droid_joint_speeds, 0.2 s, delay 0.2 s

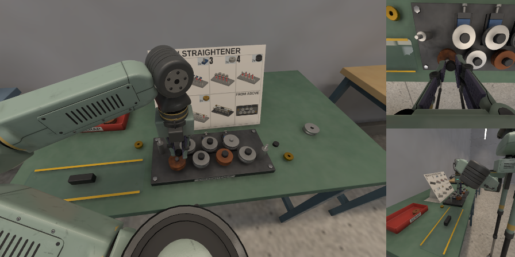R joints -75 104 61 139 59 97 -70, 496 2 107, 0 0 -100, 0 -100 0, 19. Torso joints 618. Base. Head -7 49. Camera 233 -9 495, 66 -8 -75, -12 -99 0

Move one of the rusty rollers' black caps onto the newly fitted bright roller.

[0.77, 0.18, 0.21, -0.30, 0.06, -0.10, -0.40, 0.92, 0.000, 0.000, 0.000, 0.00, 0.00, 0.00]
